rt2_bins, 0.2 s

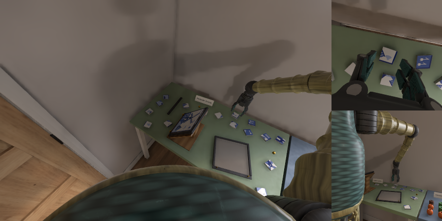R 721 -644 71, -1 1 -100, -75 -66 0, 63. Camera 127 -11 884, 63 -8 -77, -12 -99 0

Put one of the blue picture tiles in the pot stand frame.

0 130 122 113 128 128 125 111
